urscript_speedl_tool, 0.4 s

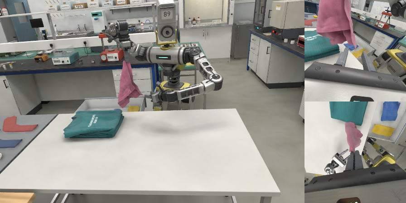R -190 340 1369, 0 100 -1, -34 1 94, 2. L -69 572 1331, -67 20 71, 73 0 68, 41. Base. Camera 1571, -4 42 91, 100 8 0

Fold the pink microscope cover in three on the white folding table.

speedl(in_tool([0.000, 0.000, 0.000, 0.00, 0.00, 0.00]), a=5) # right
rq_move(255) # right
speedl(in_tool([0.002, 0.006, 0.139, -0.06, 0.04, 0.01]), a=5) # left
rq_move(161) # left
set_base([0.000, 0.000, 0.000])
